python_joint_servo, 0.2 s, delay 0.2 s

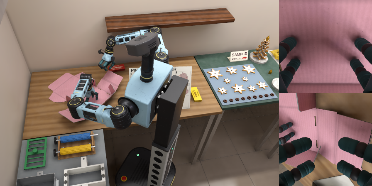R joints 91 65 -101 98 -72 67 -56, 489 -250 129, 4 38 -92, -11 -92 -38, 30, tips 19 -23 109, 19 23 109, -19 23 109, -19 -23 110. L joints 74 7 -96 71 -103 78 -31, 480 -21 20, 0 0 -100, -13 -99 0, 81, tips 19 48 131, 19 -49 131, -19 -48 131, -19 48 131. Torso joints 751. Base. Camera -317 854 1351, 29 -61 -73, -89 -46 3
right.servo_j([1.593, 1.131, -1.765, 1.708, -1.256, 1.163, -0.970])
right.gripper.move(0.030)
right.move_thumb(0.019, -0.023, 0.109)
right.move_index(0.019, 0.023, 0.109)
right.move_middle(-0.019, 0.023, 0.109)
right.move_ring(-0.019, -0.023, 0.110)
left.servo_j([1.294, 0.121, -1.672, 1.246, -1.795, 1.355, -0.534])
left.gripper.move(0.081)
left.move_thumb(0.019, 0.048, 0.131)
left.move_index(0.019, -0.049, 0.131)
left.move_middle(-0.019, -0.048, 0.131)
left.move_ring(-0.019, 0.048, 0.131)
torso.move(0.751)
base.move(0.000, 0.000, 0.000)

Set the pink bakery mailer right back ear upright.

right.servo_j([1.593, 1.133, -1.766, 1.714, -1.259, 1.161, -0.965])
right.gripper.move(0.029)
right.move_thumb(0.019, -0.024, 0.109)
right.move_ring(-0.019, -0.024, 0.109)
left.servo_j([1.292, 0.067, -1.668, 1.175, -1.791, 1.355, -0.552])
left.move_thumb(0.019, 0.049, 0.131)
left.move_middle(-0.019, -0.049, 0.131)
base.move(-0.005, 0.012, -0.001)
